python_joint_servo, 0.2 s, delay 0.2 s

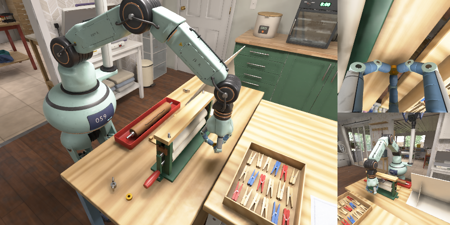R joints -10 55 70 -1 51 10, 616 108 65, 0 0 -100, 100 0 0, 15, tips 0 -16 131, 13 8 131, -14 7 132. Torso joints 315. Base. Camera 754 -429 598, -45 68 -58, 83 56 2
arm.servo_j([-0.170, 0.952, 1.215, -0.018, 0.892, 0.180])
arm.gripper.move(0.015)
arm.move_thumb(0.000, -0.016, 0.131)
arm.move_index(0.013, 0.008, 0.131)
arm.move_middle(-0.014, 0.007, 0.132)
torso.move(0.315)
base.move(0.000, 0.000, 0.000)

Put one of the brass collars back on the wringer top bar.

arm.servo_j([-0.193, 0.791, 1.235, -0.018, 1.036, 0.201])
arm.gripper.move(0.001)
arm.move_thumb(0.000, -0.011, 0.129)
arm.move_index(0.006, 0.004, 0.127)
arm.move_middle(-0.006, 0.003, 0.127)
